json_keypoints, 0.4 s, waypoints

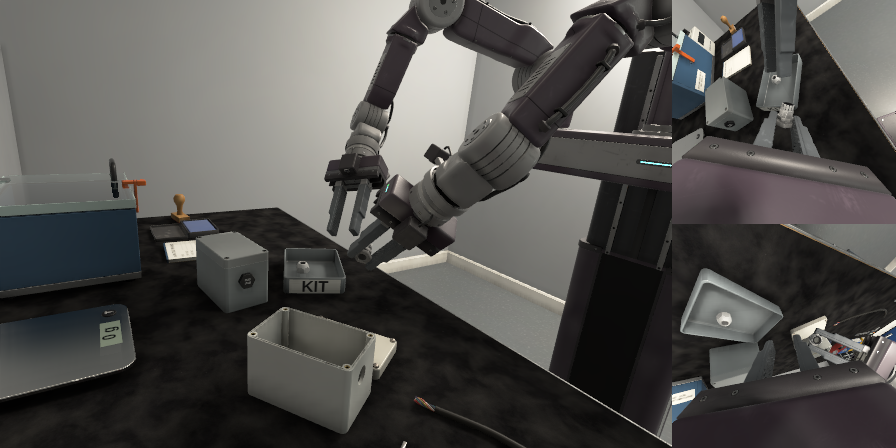R 537 -215 973, 50 50 -71, -53 82 21, 33. L 558 -117 958, 15 -70 -70, -74 39 -55, 25. Camera 907 354 1176, -51 -82 -28, -86 51 6
{"right": {"points": [477.6, -274.4, 1058.0, 551.3, -236.7, 967.1, 523.4, -193.0, 978.1]}, "left": {"points": [539.7, -33.9, 1042.0, 541.1, -108.5, 945.2, 574.7, -126.3, 970.1]}}

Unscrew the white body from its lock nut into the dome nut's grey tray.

{"right": {"points": [466.3, -260.4, 1051.4, 527.6, -211.0, 957.0, 535.5, -175.5, 995.6]}, "left": {"points": [539.6, -34.0, 1041.8, 550.5, -113.7, 952.2, 565.3, -121.5, 963.1]}}
